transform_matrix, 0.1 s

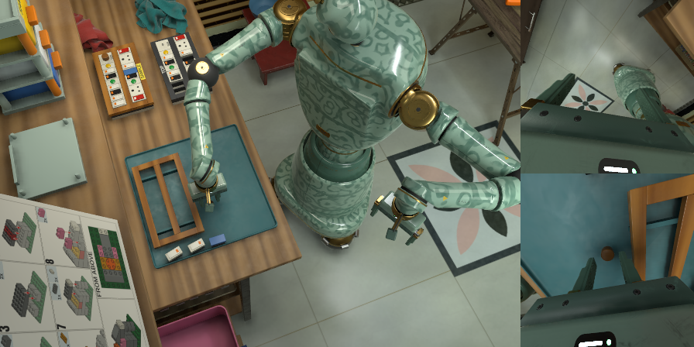R 582 -105 807, 1 -1 -100, 91 -41 2, 42. L 329 379 987, 0 0 -100, 0 -100 0, 110. Base. Camera 929 443 2214, -34 -32 -89, -70 72 1
right matrix: 0.405 0.914 0.012 0.582 0.914 -0.405 -0.012 -0.105 -0.006 0.016 -1.000 0.807; gripper: 0.042
left matrix: 1.000 0.001 -0.003 0.329 0.001 -1.000 0.000 0.379 -0.003 0.000 -1.000 0.987; gripper: 0.110
base: 0.000 0.000 0.000

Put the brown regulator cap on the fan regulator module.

right matrix: 0.406 0.914 0.013 0.583 0.914 -0.405 -0.012 -0.105 -0.006 0.016 -1.000 0.804
left matrix: 1.000 0.000 -0.003 0.329 0.000 -1.000 0.000 0.379 -0.003 0.000 -1.000 0.987
